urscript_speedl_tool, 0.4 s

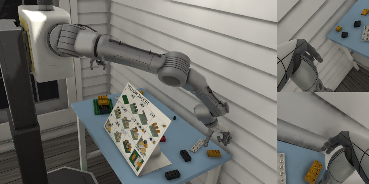R 434 760 951, 0 100 0, 98 0 18, 88, tips 10 -1 134, 25 103 135, 7 103 135, -11 44 71. L -264 673 1656, 0 100 2, -98 0 -21, 49, tips 11 -6 134, 16 -95 135, 7 -47 80, -11 -44 71. Base. Camera 1572, 3 46 89, 100 -6 0

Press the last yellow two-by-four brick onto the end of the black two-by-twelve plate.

speedl(in_tool([-0.001, 0.001, 0.003, 0.00, 0.00, 0.00]), a=5) # right
rq_move(38) # right
set_thumb([0.000, 0.000, 0.000]) # right
set_index([0.000, 0.000, 0.000]) # right
set_middle([0.000, 0.000, 0.000]) # right
set_ring([0.000, 0.000, 0.000]) # right
speedl(in_tool([-0.036, 0.002, -0.006, 0.00, 0.03, 0.01]), a=5) # left
rq_move(132) # left
set_thumb([0.000, 0.000, 0.000]) # left
set_index([0.000, 0.000, 0.000]) # left
set_middle([0.000, 0.000, 0.000]) # left
set_ring([0.000, 0.000, 0.000]) # left
set_base([0.000, 0.000, 0.000])
